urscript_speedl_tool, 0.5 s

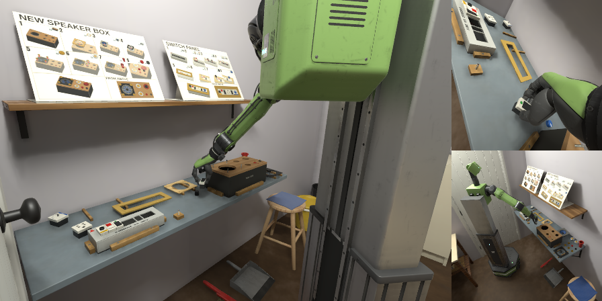R -94 406 998, 3 99 15, -98 0 18, 18, tips 15 31 124, 24 64 126, 5 65 125, -10 43 55. Base. Camera 1271, 1 25 97, 100 -3 0

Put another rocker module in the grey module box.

speedl(in_tool([0.000, 0.000, 0.000, 0.00, 0.00, 0.00]), a=5)
rq_move(246)
set_thumb([0.000, 0.000, 0.000])
set_index([0.000, 0.000, 0.000])
set_middle([0.000, 0.000, 0.000])
set_ring([0.000, 0.000, 0.000])
set_base([0.000, 0.000, 0.169])
